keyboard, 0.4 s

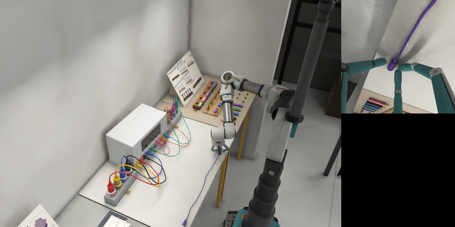R 313 1468 1500, 16 86 48, -89 -9 45, 19, tips 0 -34 200, 6 4 200, -6 3 200. Base. Camera 2341, 0 62 79, 100 0 0

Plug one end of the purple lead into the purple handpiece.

> d1 f6 w1 x1
